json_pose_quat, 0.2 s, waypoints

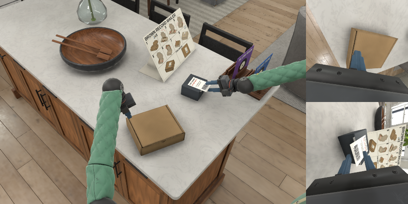R 860 -276 1001, 80 36 -47, 43 19 88, 36. L 892 226 1060, -6 -27 -96, -21 -94 27, 0. Base. Camera 141 614 2049, 56 -39 -73, -58 -82 0
{"right": {"position": [0.860, -0.276, 1.001], "rotation": [0.280, 0.468, 0.720, 0.429], "gripper": 0.036}, "left": {"position": [0.892, 0.226, 1.060], "rotation": [0.137, 0.985, -0.107, -0.016], "gripper": 0.000}, "base": [0.000, 0.000, 0.000]}

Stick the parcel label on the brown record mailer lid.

{"right": {"position": [0.867, -0.273, 0.997], "rotation": [0.281, 0.468, 0.720, 0.429]}, "left": {"position": [0.891, 0.226, 1.061], "rotation": [0.136, 0.985, -0.107, -0.016]}}
